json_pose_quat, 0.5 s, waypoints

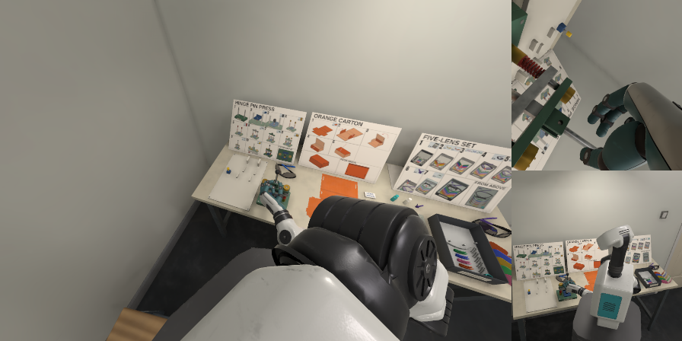R 296 -378 176, 51 -86 3, 86 50 -4, 25, tips 15 25 126, 23 71 127, 6 59 122, -10 40 66, -21 39 60. Base. Head -41 51. Camera 45 -55 763, 47 -42 -78, -66 -75 0
{"arm": {"position": [0.296, -0.378, 0.176], "rotation": [0.616, 0.334, 0.611, -0.369], "gripper": 0.025, "thumb": [0.015, 0.025, 0.126], "index": [0.023, 0.071, 0.127], "middle": [0.006, 0.059, 0.122], "ring": [-0.010, 0.040, 0.066], "little": [-0.021, 0.039, 0.060]}, "base": [0.000, 0.000, 0.000], "head": [-0.723, 0.888]}

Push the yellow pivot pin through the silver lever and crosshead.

{"arm": {"gripper": 0.071, "thumb": [0.015, -0.012, 0.124], "index": [0.016, 0.105, 0.124], "middle": [0.006, 0.043, 0.075], "ring": [-0.010, 0.041, 0.066]}}
